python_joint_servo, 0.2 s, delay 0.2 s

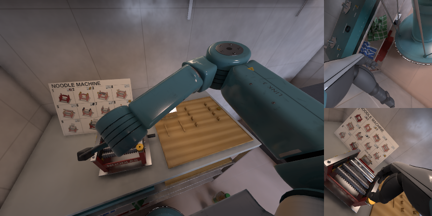R joints 108 8 -98 123 63 -97 118, 384 17 1002, 0 0 -100, 100 -5 0, 37, tips 15 21 124, 24 73 125, 7 73 125. L joints -55 20 0 110 0 -35 1, 25 337 610, -38 27 -89, -88 21 43, 96, tips 15 12 123, 21 -106 124, 4 -106 125. Torso joints 300. Base. Head -17 43. Camera 150 -24 1360, 69 -22 -69, -30 -95 0
right.servo_j([1.877, 0.136, -1.708, 2.149, 1.091, -1.694, 2.067])
right.gripper.move(0.037)
right.move_thumb(0.015, 0.021, 0.124)
right.move_index(0.024, 0.073, 0.125)
right.move_middle(0.007, 0.073, 0.125)
left.servo_j([-0.958, 0.355, -0.006, 1.918, -0.006, -0.614, 0.016])
left.gripper.move(0.096)
left.move_thumb(0.015, 0.012, 0.123)
left.move_index(0.021, -0.106, 0.124)
left.move_middle(0.004, -0.106, 0.125)
torso.move(0.300)
base.move(0.000, 0.000, 0.000)
head.move(-0.302, 0.759)

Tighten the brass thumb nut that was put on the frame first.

right.servo_j([1.866, 0.306, -1.705, 2.019, 1.029, -1.325, 1.473])
right.move_middle(0.006, 0.073, 0.125)
